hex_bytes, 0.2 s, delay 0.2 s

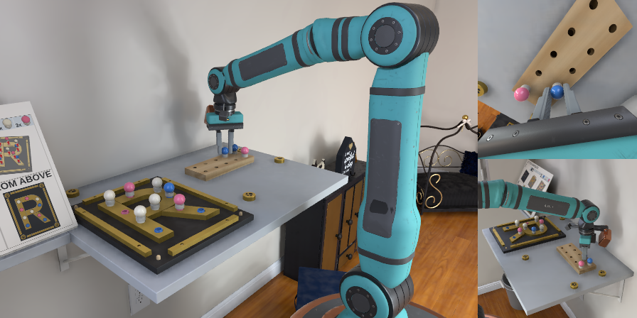R -42 393 1196, 0 100 0, -97 0 -22, 24. Camera 437, 0 33 94, 100 -1 0

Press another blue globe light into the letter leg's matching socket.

89182A7018007F87D5FFF
